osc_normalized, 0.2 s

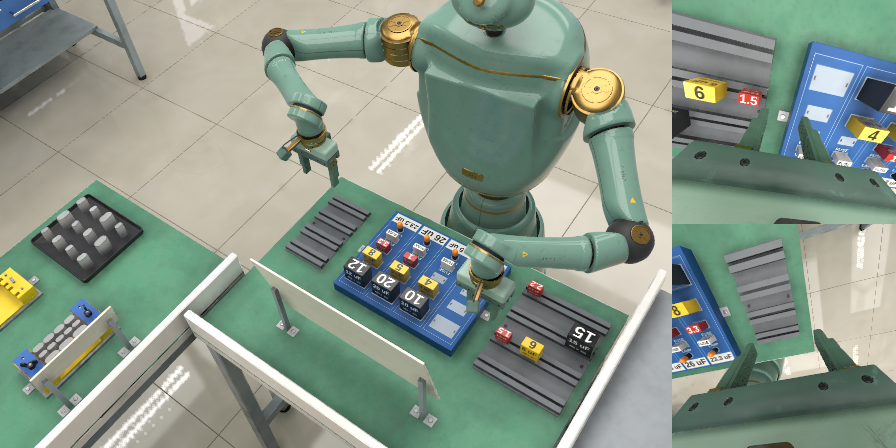R 396 -296 165, 0 0 -100, -6 -100 0, 80. L 496 202 86, -1 0 -100, -6 -100 0, 43. Base. Camera 1229 506 1333, -47 -44 -76, -57 81 -12

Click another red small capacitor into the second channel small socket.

[0.000, 0.000, 0.000, 0.000, 0.000, 0.000, -0.45, 0.018, 0.228, -0.084, 0.000, 0.000, 0.000, 0.22, 0.000, 0.000, 0.000]
